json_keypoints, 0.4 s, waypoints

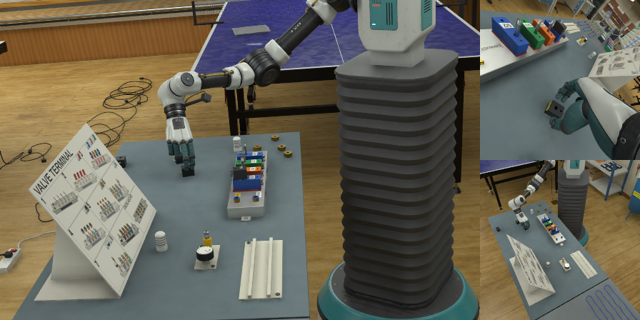R 527 -446 39, 1 0 -100, 71 70 1, 42, tips 15 18 124, 24 75 125, 6 76 125, -10 40 66, -21 40 59. Base. Camera 2030 822 795, -76 -54 -36, -55 83 -9
{"arm": {"points": [525.8, -446.4, 159.4, 504.7, -467.9, 39.2, 548.9, -424.5, 39.6], "thumb": [14.8, 18.4, 124.1], "index": [23.9, 75.1, 125.0], "middle": [6.2, 75.6, 124.9], "ring": [-10.2, 40.3, 65.8], "little": [-21.2, 39.5, 59.0]}, "base": [0.0, 0.0, 0.000]}

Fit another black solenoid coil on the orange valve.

{"arm": {"points": [526.5, -446.5, 147.2, 505.1, -468.0, 27.0, 549.5, -424.4, 27.4], "thumb": [14.9, 18.1, 124.1], "index": [23.9, 75.2, 124.9], "middle": [6.2, 75.7, 124.9], "ring": [-10.2, 40.4, 65.1], "little": [-20.9, 39.5, 59.1]}, "base": [0.1, 0.0, 0.000]}
